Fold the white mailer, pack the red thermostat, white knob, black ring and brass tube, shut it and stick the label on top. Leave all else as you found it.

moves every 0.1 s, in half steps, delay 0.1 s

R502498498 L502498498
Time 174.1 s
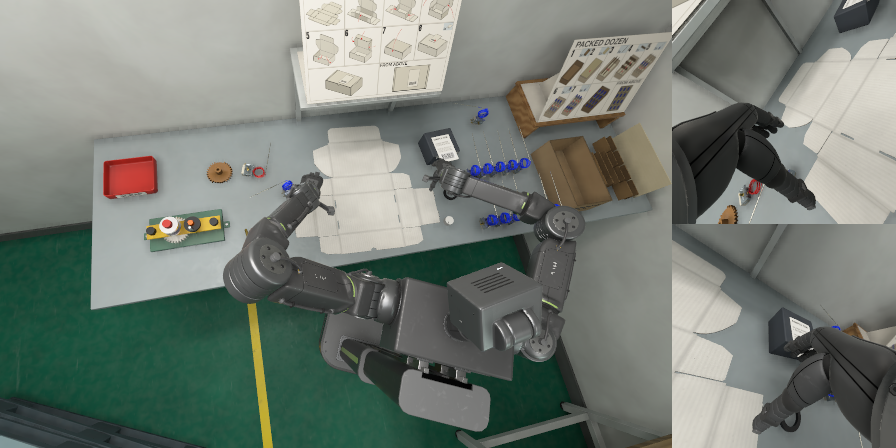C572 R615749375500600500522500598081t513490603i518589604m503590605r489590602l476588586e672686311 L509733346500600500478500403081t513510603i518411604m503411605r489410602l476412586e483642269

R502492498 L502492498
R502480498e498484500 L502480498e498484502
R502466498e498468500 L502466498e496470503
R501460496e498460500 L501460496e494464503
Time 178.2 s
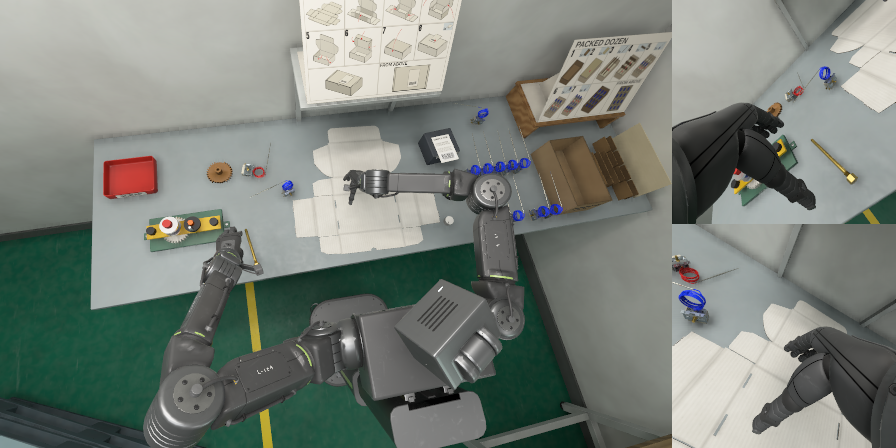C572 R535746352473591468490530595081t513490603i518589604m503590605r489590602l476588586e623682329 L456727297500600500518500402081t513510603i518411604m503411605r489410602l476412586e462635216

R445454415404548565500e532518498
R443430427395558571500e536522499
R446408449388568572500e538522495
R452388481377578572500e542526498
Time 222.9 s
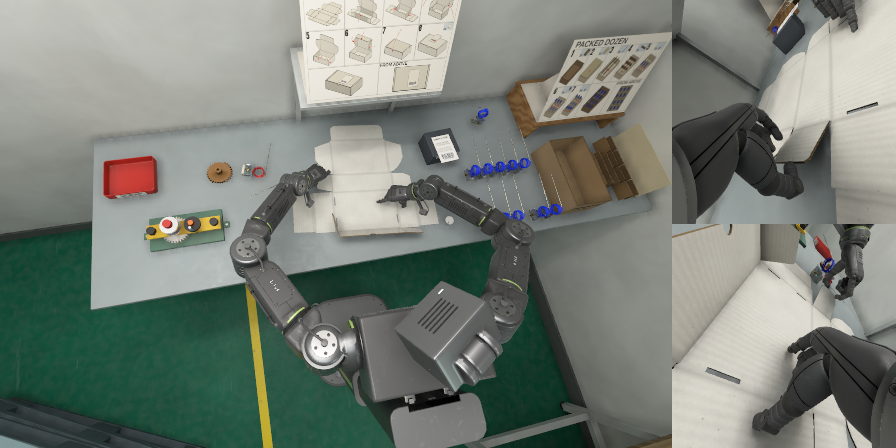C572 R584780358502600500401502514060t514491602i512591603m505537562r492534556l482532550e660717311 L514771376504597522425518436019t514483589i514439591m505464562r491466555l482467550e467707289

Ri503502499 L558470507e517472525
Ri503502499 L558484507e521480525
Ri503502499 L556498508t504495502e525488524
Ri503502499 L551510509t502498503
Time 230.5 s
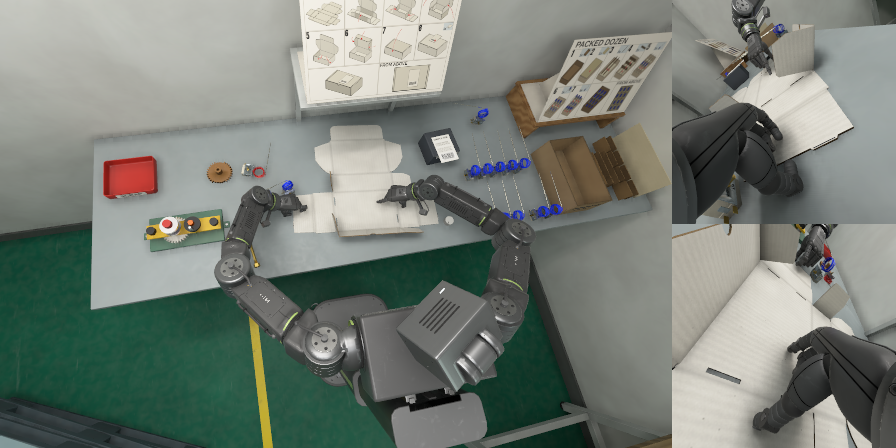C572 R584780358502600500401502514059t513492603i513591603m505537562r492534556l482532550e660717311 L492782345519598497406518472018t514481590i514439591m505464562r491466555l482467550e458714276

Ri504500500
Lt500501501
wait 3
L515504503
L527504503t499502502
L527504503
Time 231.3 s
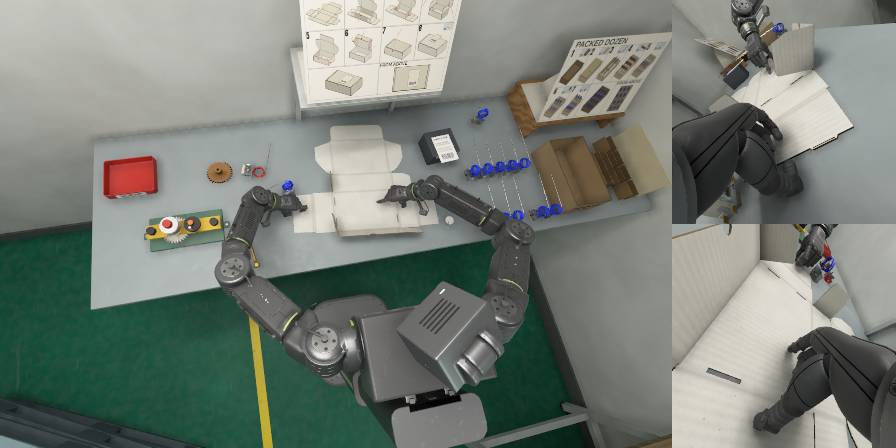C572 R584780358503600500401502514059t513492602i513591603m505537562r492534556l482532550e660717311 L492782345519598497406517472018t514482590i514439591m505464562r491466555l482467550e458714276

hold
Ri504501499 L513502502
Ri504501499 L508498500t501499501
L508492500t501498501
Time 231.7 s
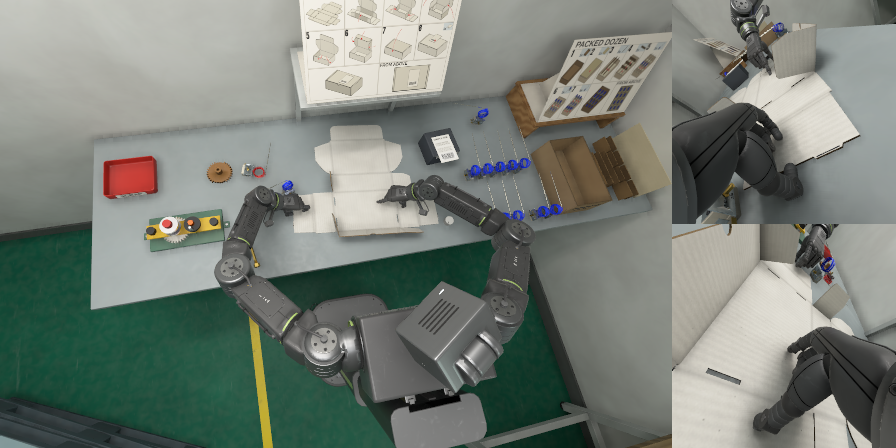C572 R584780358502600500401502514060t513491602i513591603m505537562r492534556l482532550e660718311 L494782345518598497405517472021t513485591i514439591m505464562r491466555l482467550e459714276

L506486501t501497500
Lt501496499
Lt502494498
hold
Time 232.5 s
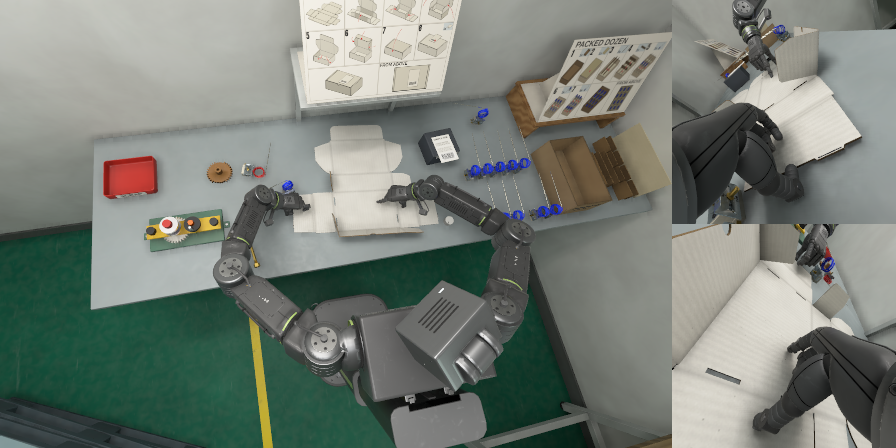C572 R584780358502600500401502514060t513491602i513591603m505537562r492534556l482532550e660717311 L495780346519598497405517472022t513485591i514439591m505464562r491466555l482467550e458713276

hold
Lt502490497
L508492500
L511478502t503491498
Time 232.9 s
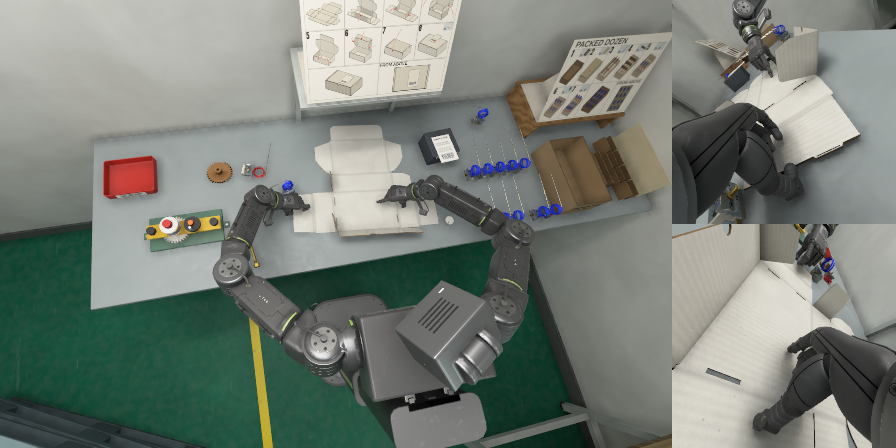C572 R584780358502600500401502514060t513491602i513591603m505537562r492534556l482532550e660718311 L494780345519598497406517472020t513484591i514439591m505464562r491466555l482467550e458713276

Rt497503500i504502499 L515464501
L521456502
L531452502
L540452505
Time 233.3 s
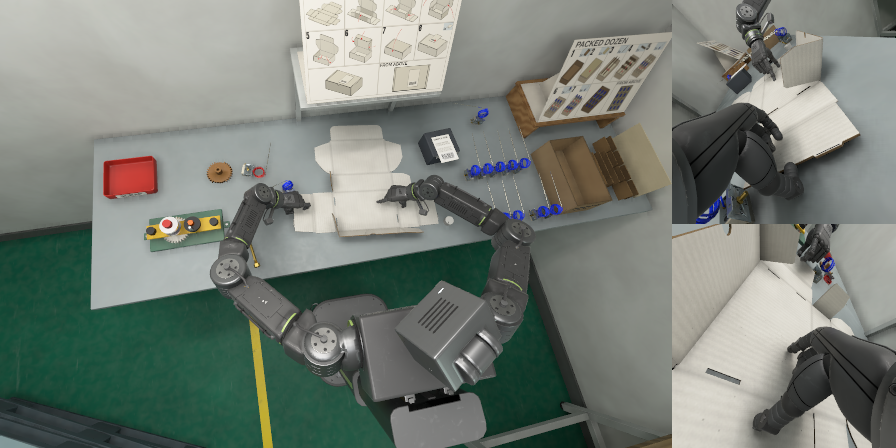C572 R584780358502600500401502514060t513491602i513591603m505537562r492534556l482532550e660718311 L495776346519598497405517472020t513484590i514439591m505464562r491466555l482467550e456711275

L548458505t503492499
L556466506
Ri504502499 L560480507t502492500e507488515
L562492506
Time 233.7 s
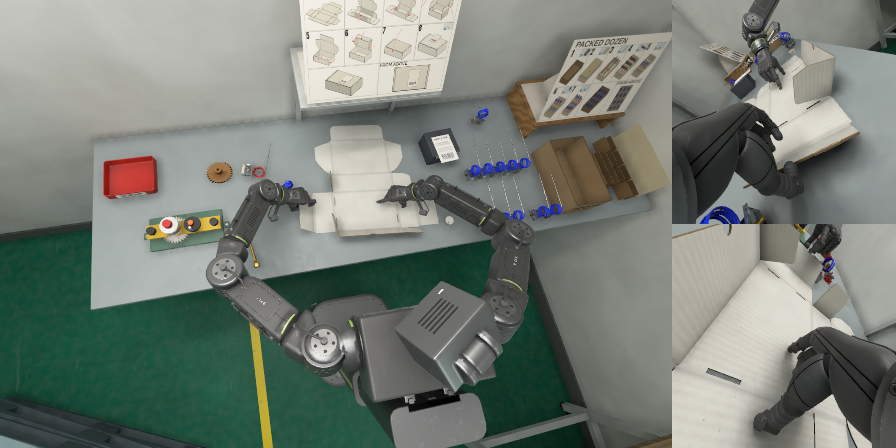C572 R584780358502600500401502514060t513491602i513591603m505537562r492534556l482532550e660718311 L502767346519598497406517472019t514482589i514439591m505464562r491466555l482467550e456707276

L550512505498500502500
Ri504502499 L528534499495500507500t501497502
L509542496496500509500t500502503
Ri504501499 L501538496t499508506
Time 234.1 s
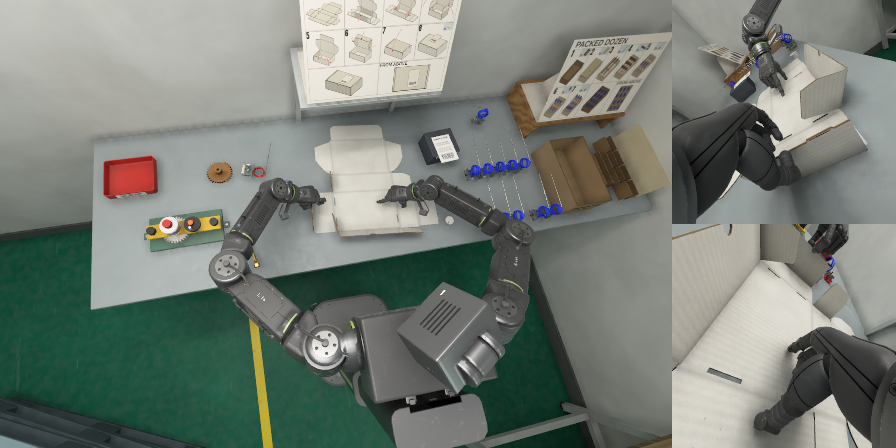C572 R584780358503600500401503515059t513492602i513592603m505537562r492534556l482532550e660717311 L508766347517598497405516472006t516470584i514439591m505464562r491466555l482467550e457706278

Lt499508504
Lt499506501m500499503r500500502l500500501
Ri504500499
Lr500500503
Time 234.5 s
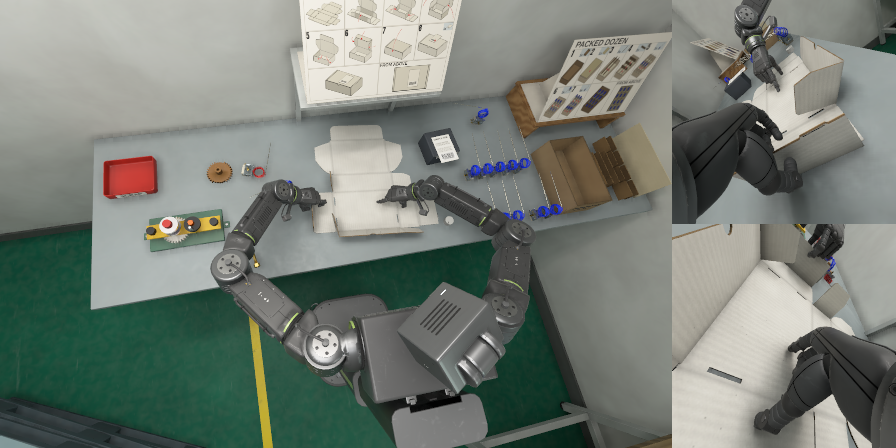C572 R584780358503600500401503515059t513492602i513592603m505537562r492534556l482532550e660717311 L508769347514599497405513472017t515481591i514439591m505463558r491466553l482467550e457707278

Lt499501500m500500505
Ri504500500 Lr500500504
Rt498502500 Lm500500506
Lt500498500i500502500m500500507
Lt501495500i501505500m500500505r500499502
Ri503499500
Ri504499500 Li500505500
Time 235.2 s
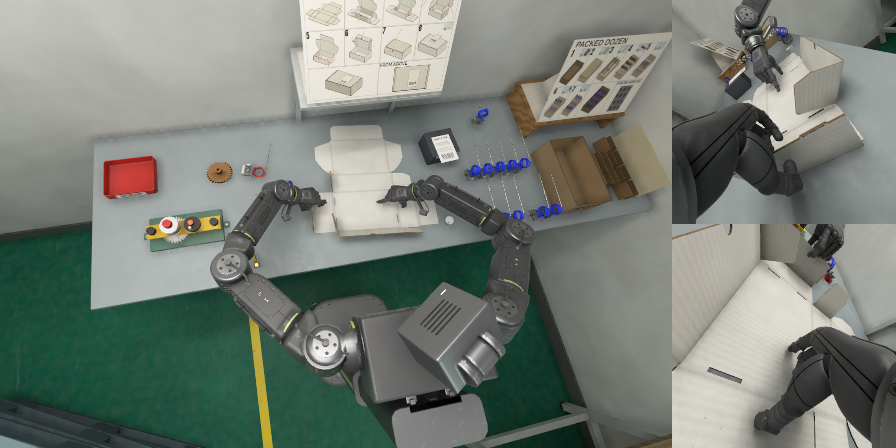C572 R584780358503600500401503515059t513492602i513592603m505537562r492534556l482532550e660717311 L508769347514599497405513472013t514479590i514442591m505464558r492466554l482468550e457707278

Li500504500r500500502
Lt500499500i500504500
Lt500498500i501505500
Lt500497500i501505500
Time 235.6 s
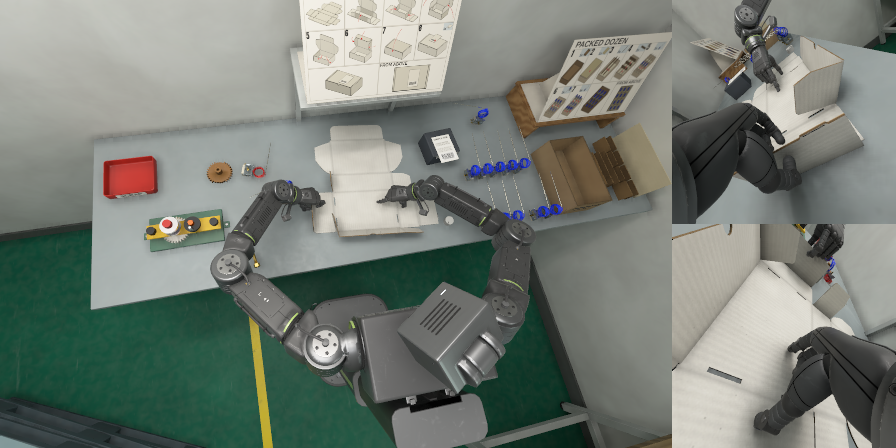C572 R584780358503600500401503515059t513492602i513591603m505537562r492534556l482532550e660717311 L508769347514599497405513472008t515476591i515447591m505464558r492466553l482468550e457707278

Ri504499500 Lt500497500i501505500
Rt499502500 Lt500497500i500505500
Ri504499500 Lt500497500i500504500
Ri504499500 Lt500502500i500505500
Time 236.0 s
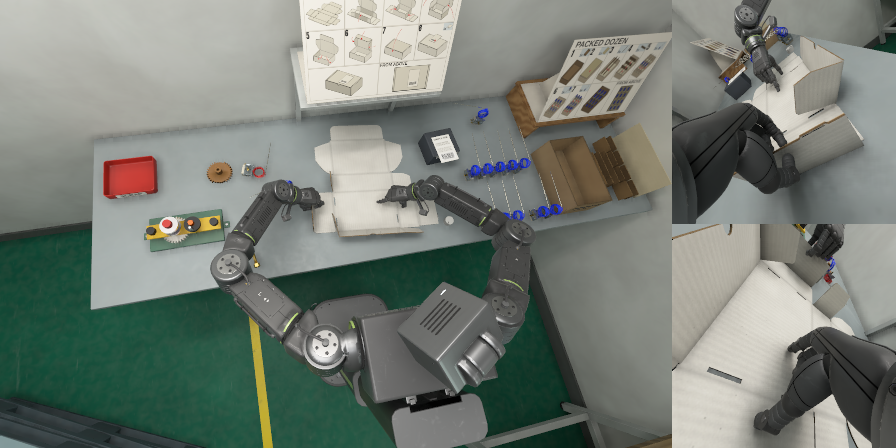C572 R584780358503600500401502514059t513492602i513591603m505537562r492534556l482532550e660717311 L508769347514599497405513472002t515474591i516453592m505464558r492466553l482468550e457707278

Rt499502501i504499500 Lt500499499i500501500
Ri504498500 Lt501493497i501505497m500499503r500500501l500499499
Lt502485493i503511492m500499501r500499499l501500498
Lt502481490i503515489m500499499r500500498l501500498
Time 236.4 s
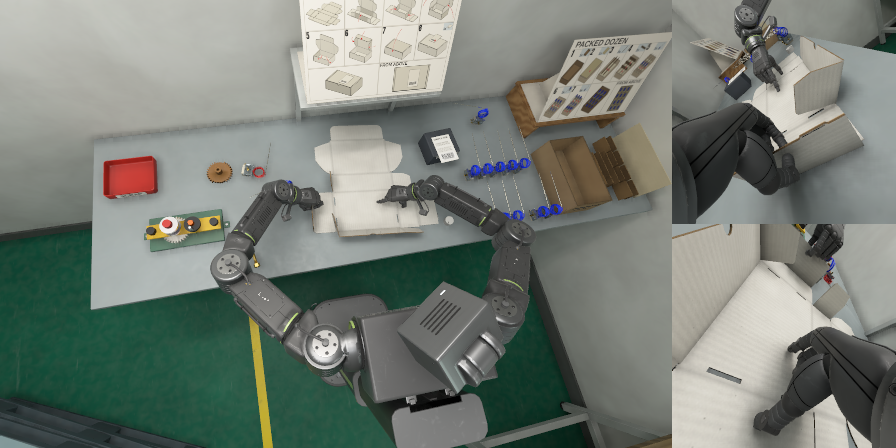C572 R584780358502600500401502514059t513492602i513591603m505537562r492534556l482532550e660717311 L508769347514599497405513472000t515473590i516458590m505463557r492466553l482467550e457707278

L502514500i502511492m500500498r500500498l501500498
L504504499496500503500t503480489i503512492m500500498r500500498l500500498
L508490499497500505500m500500498r500500498l500500498
Ri504499500 L514472499495500507500m500500498r500500498l500500498
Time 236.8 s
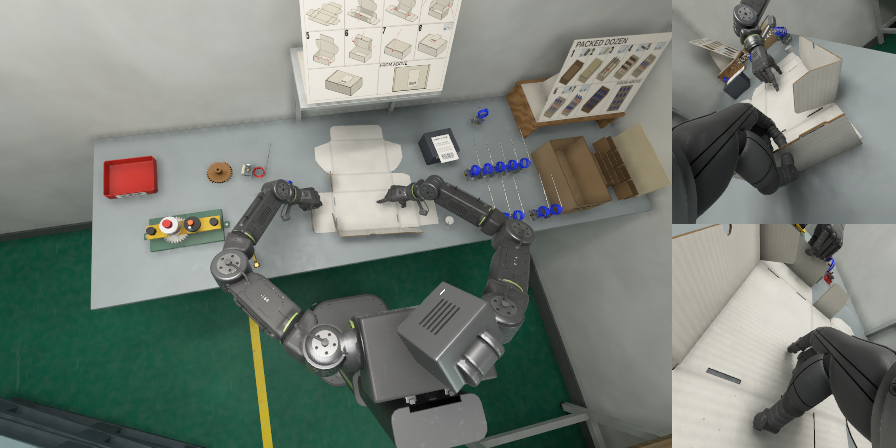C572 R584780358502600500401502514059t513492602i513591603m505537562r492534556l482532550e660717311 L508769346513599496405512472000t514472590i517460589m506463555r492465550l482467547e457707279

L518456501496500509500t503481488m500500498r500500498
Ri503500500 L529442503494498513500i503513490l500499498
L542436504495498515500e510452529
L558436507495500517500i503513489r499499499l500499498
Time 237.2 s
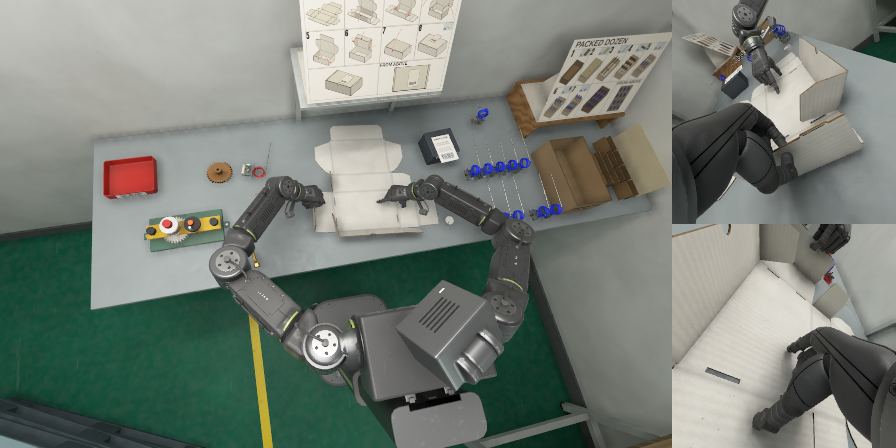C572 R584780358502600500401502514059t514491602i513591603m505537562r492534556l482532550e660717311 L511763347507599493404505472000t514471591i516459590m506462553r492465548l482467545e457701281

Rt498502500 L571442509495500517500
L581456511495500517500
Ri502500500 L581470511495500517500
L563484508496500513500
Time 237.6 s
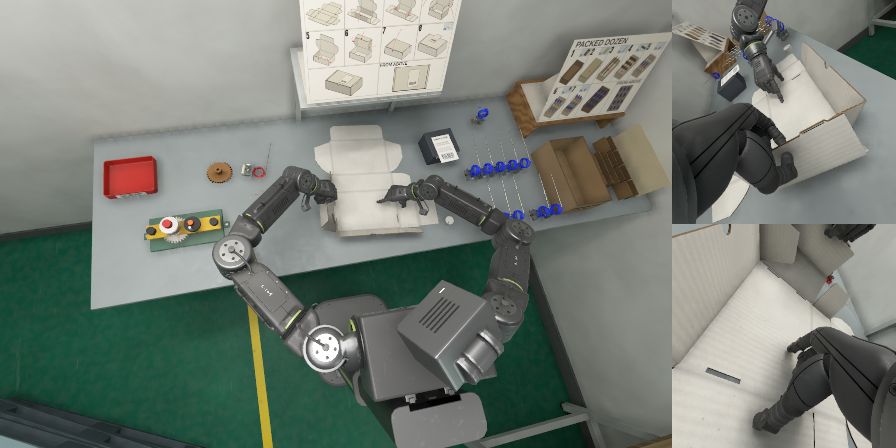C572 R584780358502600500401502514059t513491602i513591603m505537562r492534556l482532550e660717311 L522754348497599490404495472000t514471591i516459591m506463553r491465548l482466543e463694288

hold
hold
hold
hold
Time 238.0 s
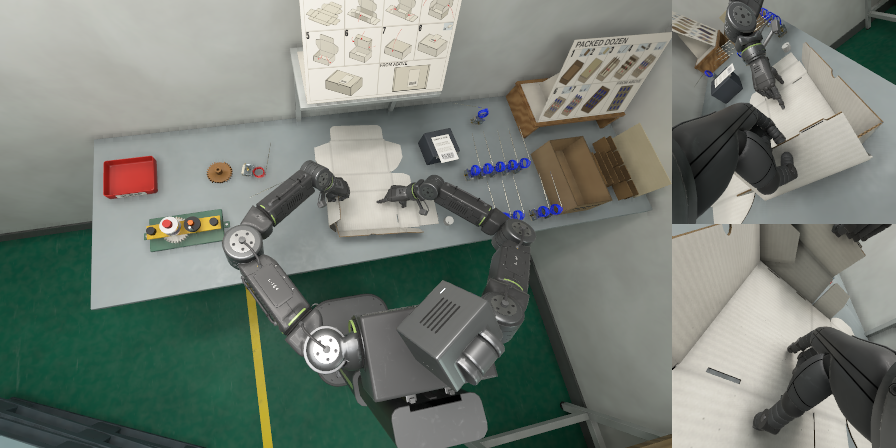C572 R584780358502600500401502514059t513491602i513591603m505537562r492534556l482532550e660717311 L528752348492599489404489472000t514471591i516459591m506463553r491464548l482466543e466693291

Li503514487r500499499l500499499
hold
Ri503500499
hold
hold
hold
Ri503501499
Ri503501499
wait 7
Lt504482489i504515487
hold
Rt498502500
L500502500
hold
Ri503500500
hold
hold
Rt499504503i501496502 L500500500t503487493i503511491
Rt500509500i500490502 L502496500t501496499i501504498
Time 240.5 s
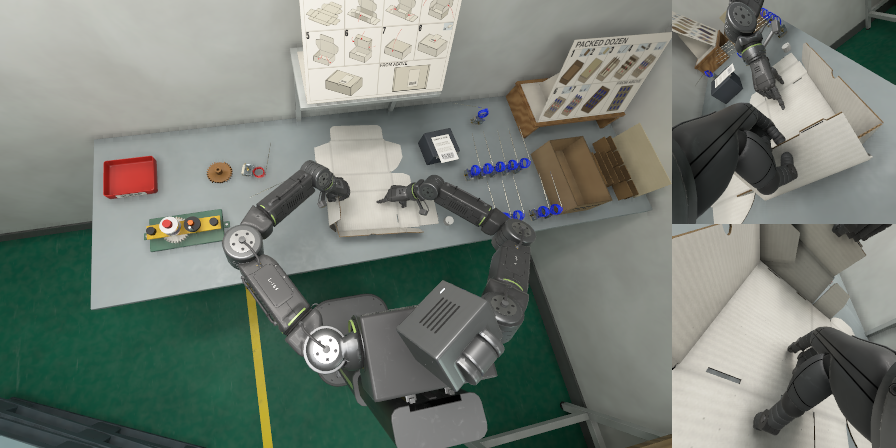C572 R584780358502600500401502514060t513492602i513591603m505537562r492534556l482532550e660717311 L528752348492599489404490472000t514471591i516459591m506463553r491463547l481465542e466693291

Rt500516492i500487497 L502478502t500501500i500499500
R504516497t499517488 L502458502t500502500e498476500
R504500497t500516489i501481493 L500436502t500502499i499498500e496464499
R506476497t500505494i501476493e503482507 L504430501500496500500t500503499i499497500
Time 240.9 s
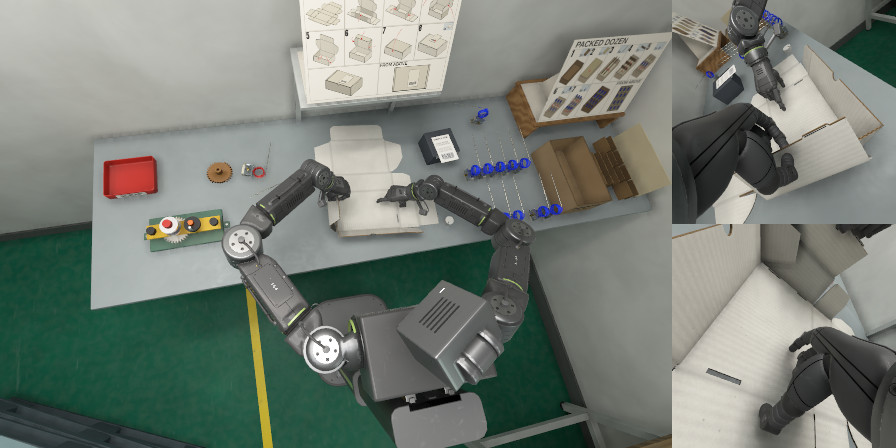C572 R583781358502600500401502514044t512507595i512590598m505537562r492534556l482532550e660718311 L528748349493599489404490472000t514473591i516458591m506463553r491463547l481465542e465690291

R506456497t500504499i501479498 L525444505500484498500t500505500i498491501m500501503r500501502l500501502
R504440497t501514497i502483500m500500498r500500498l500501498 L547466513501472494500t500509501i498486500m500500504r500501503
R501436496t502524494i503479497m500500497l500500498 L563486519500462492500t500512500i498483500m500501506r500502506l501502505
R499436496t501498499i500503496m500500501r500500501l500500501 L567494522502456489500t499514502i498482500m500500505r500501504l500500503
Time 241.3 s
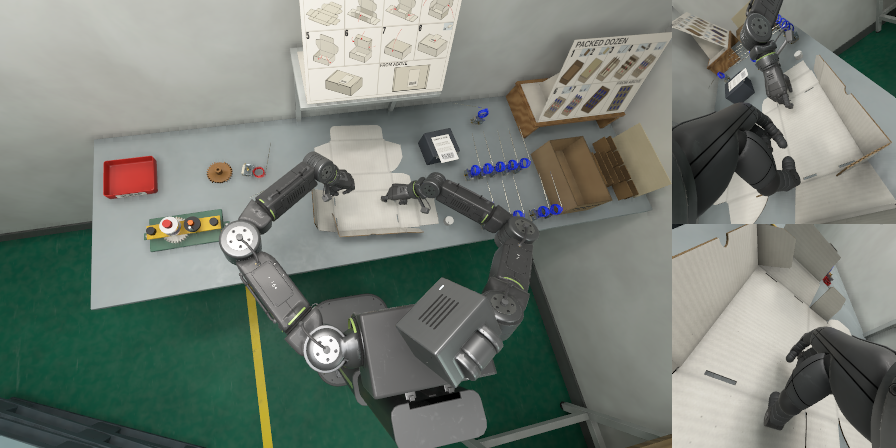C572 R584774358504600500401504514019t513517591i514561595m505537561r492534555l482533549e662713311 L533740351496599488408492463013t514480591i515447591m506463556r491465549l481466544e467686292

R500438498t500495501i499504497m500500502r500500501l500500501 L567494522502454491500t499516508i498482506m500500505r500499503l500500502
R500440498t499487502i498512499l500500501 L564490516504454491500t499515512i499482512r500500502l500500501
R506444491498504502500 L558484507506456491500t501517510i500482512l501500501
R513448483499506504500 L551478500510456490500t502513505i501486506l501500501e514464508
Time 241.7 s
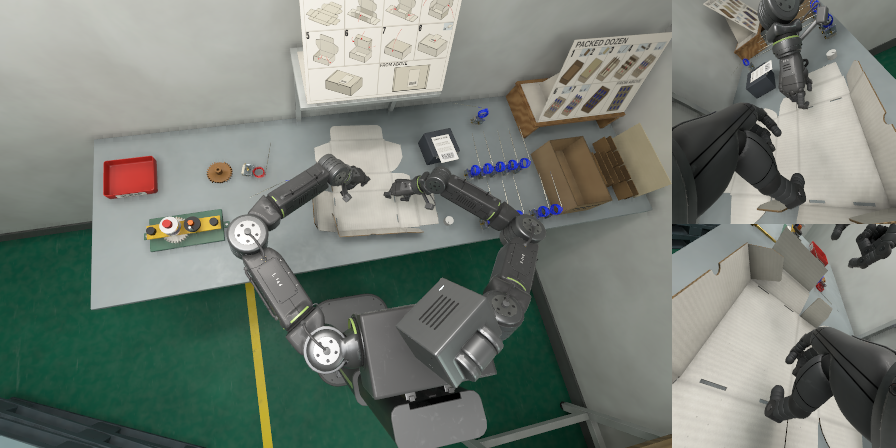C572 R584764358504600500401504514023t513515591i513564592m505537562r492534555l482533550e664709312 L544739354503599489420496440044t513499601i512422601m506463562r491465553l481467547e470683295

R519450480499510506500t500498500 L543472492510456490500t500507500i501492500r500500501l500500501e509458502
R522454477499510506500 L538468485512456490500t499503499r500500501l500500501e506458499
R529470470498514509500 L533466481513456491500l500500501e504466497
R536486465498518511500 L528470478515456491500r500501501e506474499
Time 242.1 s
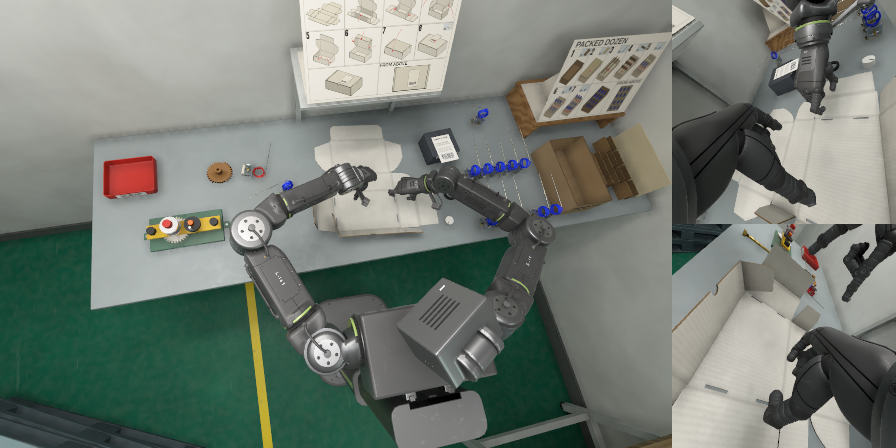C572 R587756355501600499402501519027t513512591i513567591m505537562r492534555l482533550e670706308 L551734354510599497437504422058t513509603i513414605m506463562r491465555l482467549e471676295

R541498460496520513500 L523482481514458489500t500501500
R545502457497522515500 L515498483513458485500l501500501
R544504455497522515500 L508524488513458483500
R544506455497522515500 L499548492512458479500
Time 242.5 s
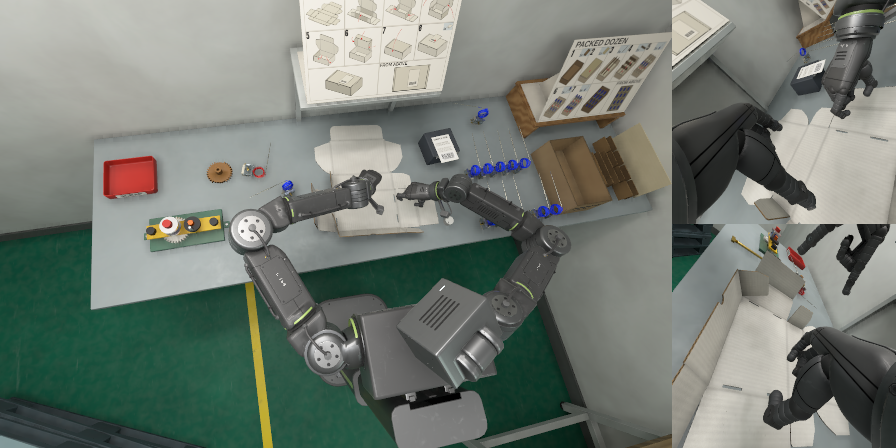C572 R594755349493600498405494530027t513512591i513567591m505537562r492534555l482533550e679705299 L555732351515599508458513410060t513511603i513414605m506463562r491466556l482467549e471677295

R544508455496520513500 L489576498512460477500l500501500
R543508457496520513500 L482596501511462473500e486610488
R543508457498522513500 L476612503511464473500e490620481
R545506457499522515500 L476616503509464474500e493620475
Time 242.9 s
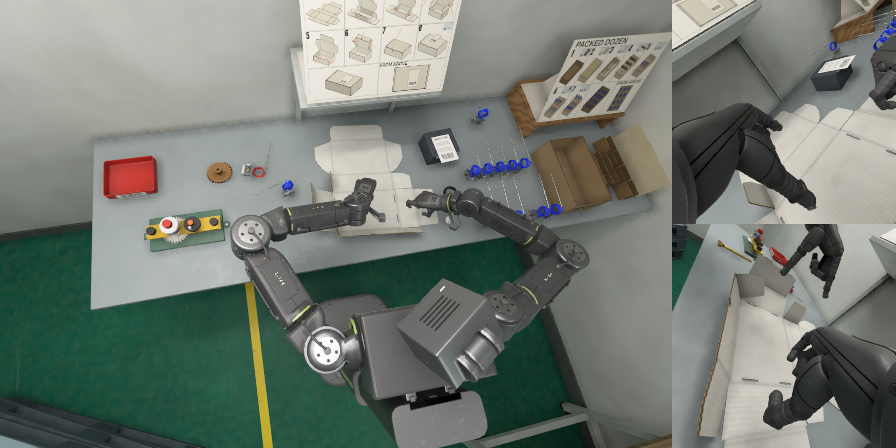C572 R601756342485599498410487542027t513512591i513567591m505537562r492534555l482533550e687701288 L554744352525595518482523404060t513511603i513414605m506463562r491466556l482467550e469694294

R544506455499522515500 L484606501500472480500e503596481
R543510457496520513500 L496590499491482483500e513568491
R530520468498514509500 L504576497484488489500e518544501
R517534483 L508570499480492490500e521534504
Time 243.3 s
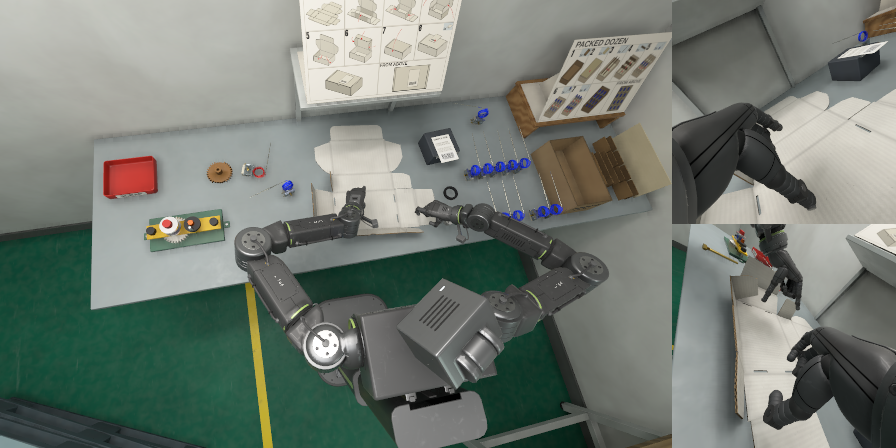C572 R608758335477597500417481553027t513512591i513567591m505537562r492534555l482533550e692696279 L552761352533592521499523403060t513511603i513414605m506463562r491466556l482467550e470707291

R505544493 L508568499480492492500e522530506
R500548498 L508566500480492492500e524528508
R497548496 L506566499480492492500e524526508
R499548496500500500500 L508564499480494492500
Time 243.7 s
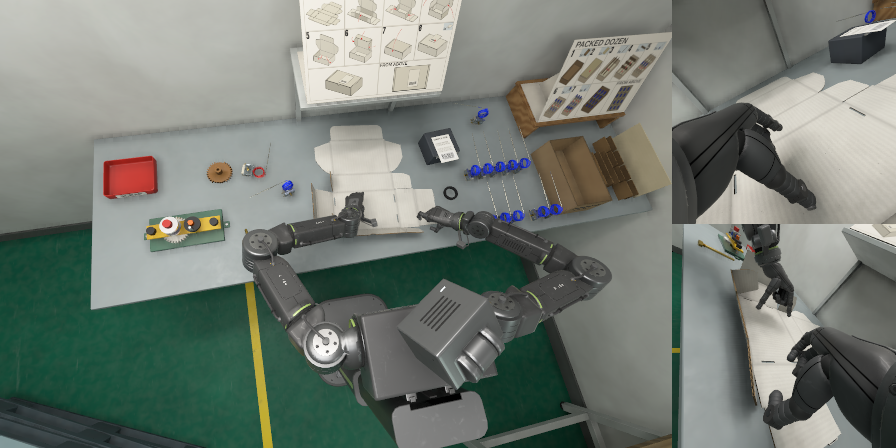C572 R609765334476597499419480554027t513512591i513567591m505537562r492534555l482533550e692698279 L554773352537592512504511401060t513511603i513414605m506463562r491466556l482467550e474712292

R499546496 L506554497482494493500
R500544498 L506540497487496494500
R498532498 L502524498
R495518497
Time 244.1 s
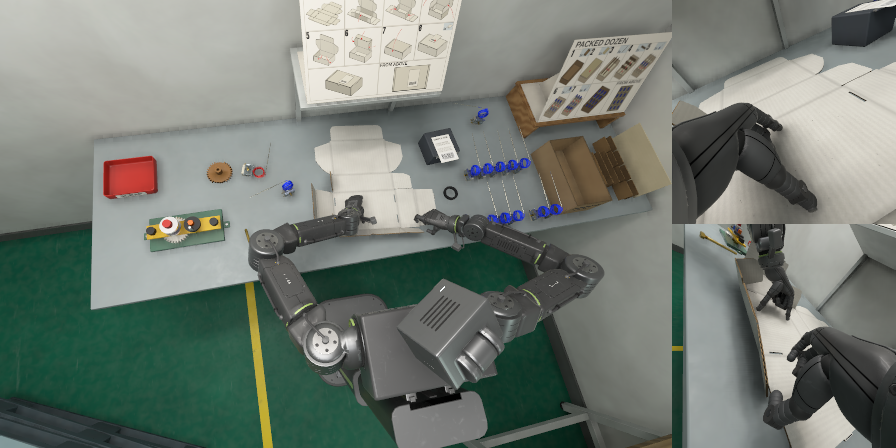C572 R609773334475597499419480554027t513512591i513567591m505537562r492534555l482533550e690701281 L555780352540591504507501400062t514513603i513414605m506463562r491466556l482467550e476714293

R477506496 Lt498497501
R458498502 L502518498i498498499
R453486521 Lt496495501
R459472542 Li498498499
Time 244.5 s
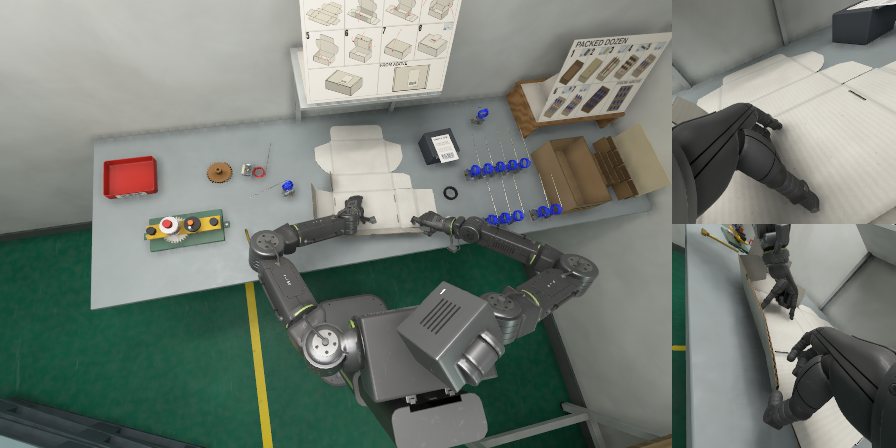C572 R605774333475597499419480554027t513512591i513567591m505537562r492534555l482533550e688704284 L555780352541591504508501400063t515514602i514412604m506463562r491466556l482467550e476714293

R460464557e475510541 Lt496494502i498498499
R454464560 Lt495493502
R439470554
R425480545 Lt494492502i497498499
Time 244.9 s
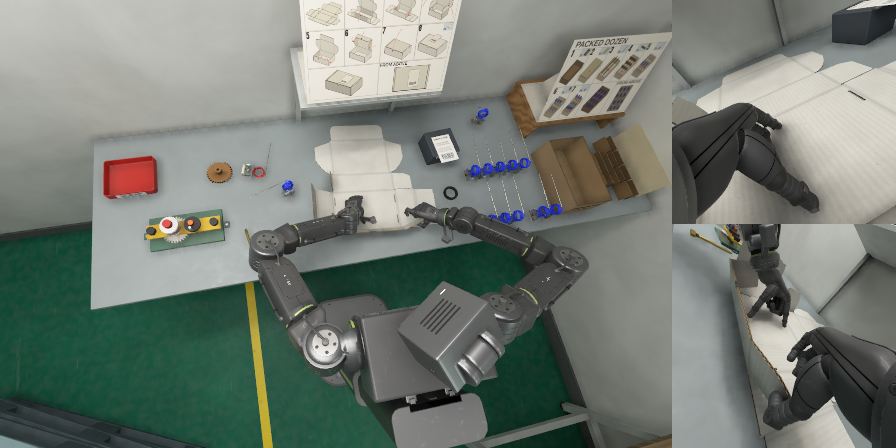C572 R598769342475597499418480554027t513511591i513567591m505537562r492534555l482533550e684707291 L555780352541591504508501400064t515513602i513411604m506463562r491466556l482467550e476714293

R414490529
R413498515t500501500 Lt494491502
R436502504
Lt494491502
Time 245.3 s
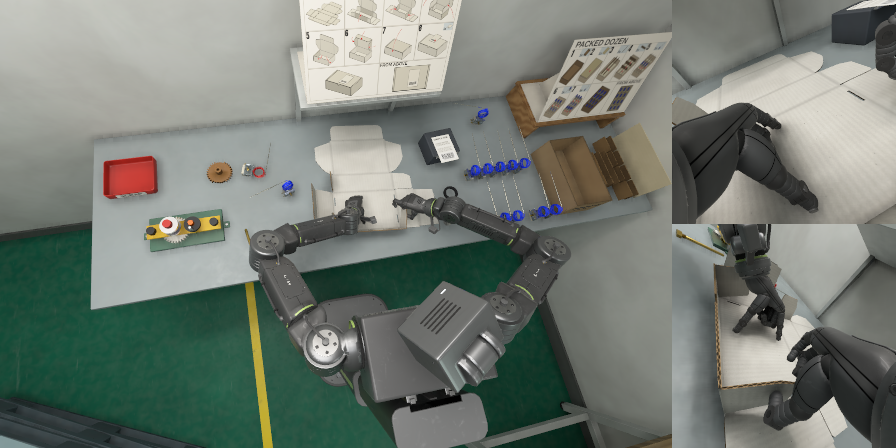C572 R585767346476597499418480554027t512512591i513567591m505537562r492534555l482533550e676712299 L555780352541591503507500400064t514513602i513410604m506463562r491466556l482467550e477714293

Rt501501499 Lt494490502
Lt493490502
Lt493489502
Lt493489503i498500500
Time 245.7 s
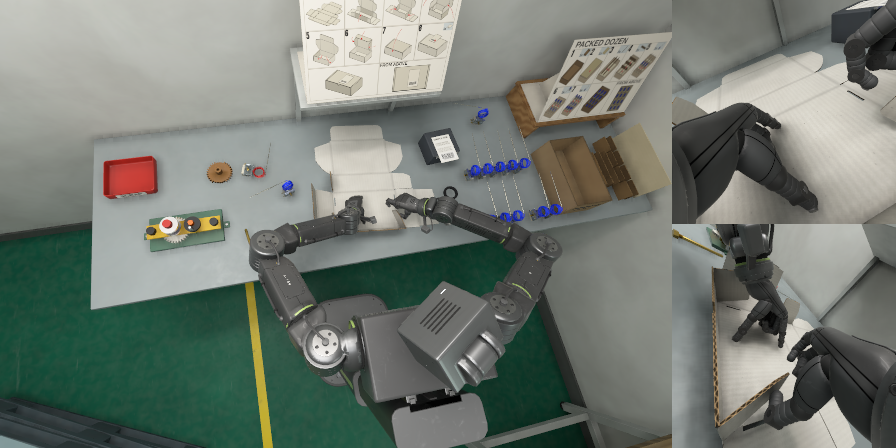C572 R582767346475597500419480554027t513512590i513567591m505537562r492534555l482533550e675713299 L555780352541591503507500400063t514513602i513410603m506463562r491466556l482467550e477714293

Rt501500500
Lt493488503
R499502504t502500500 Li498501500
R497504505
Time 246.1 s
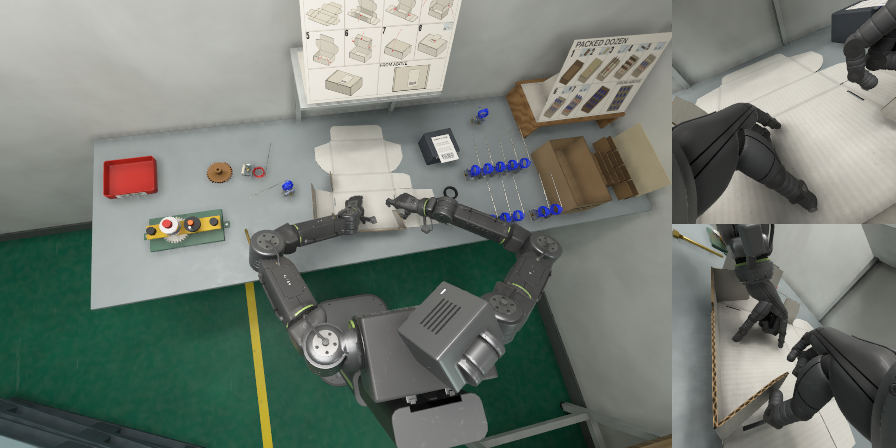C572 R582767346475597500419480554027t513512590i513567591m505537562r492534555l482533550e675713299 L555780352541591503507500400063t514512603i513410603m506463562r491466556l482467550e477714293

Lt492488502
R498502502 Lt492487503
Li498502501
hold
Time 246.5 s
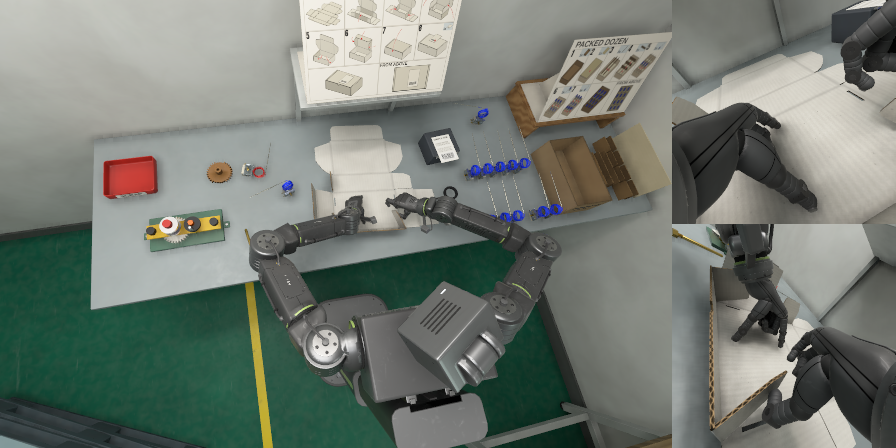C572 R582768347475597500419480554027t515512590i513567591m505537562r492534555l482533550e675713300 L555780352541591503508500400063t513512603i513410603m506463562r491466556l482467550e477714293

Rt500500501 Lt492486503
R489504498
R469512488t499499501 Li499502501
R452520474t499500500 Lt492485503
